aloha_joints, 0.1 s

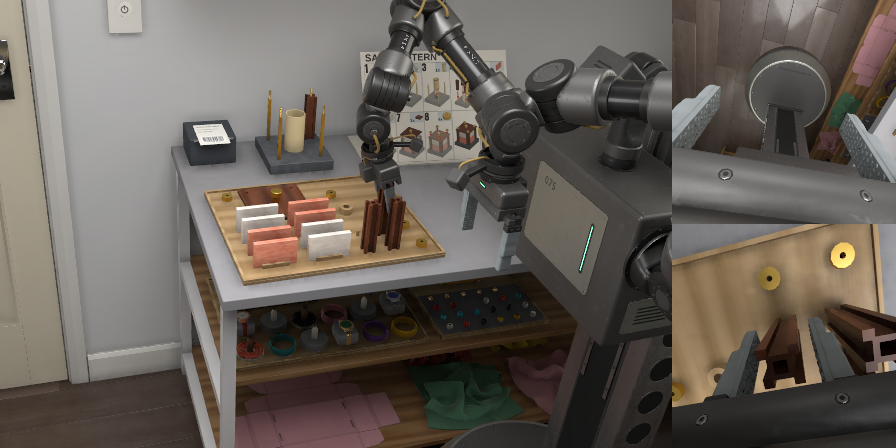R joints -29 134 21 137 -57 28 -22, 308 -387 88, -26 0 -96, -2 100 0, 44. L joints 162 15 -122 117 -45 56 -165, 370 112 307, 0 0 -100, 0 -100 0, 110. Torso joints 569. Base. Camera 1001 1039 982, -32 -79 -52, -94 33 8
[2.819, 0.254, -2.137, 2.040, -0.793, 0.983, -2.873, 1.00, -0.510, 2.335, 0.368, 2.393, -1.003, 0.496, -0.377, 0.40, 0.569, 0.000, 0.000, 0.000]

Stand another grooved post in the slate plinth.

[2.819, 0.253, -2.137, 2.040, -0.793, 0.983, -2.873, 1.00, -0.518, 2.332, 0.366, 2.396, -0.999, 0.482, -0.376, 0.40, 0.569, 0.000, 0.000, 0.000]
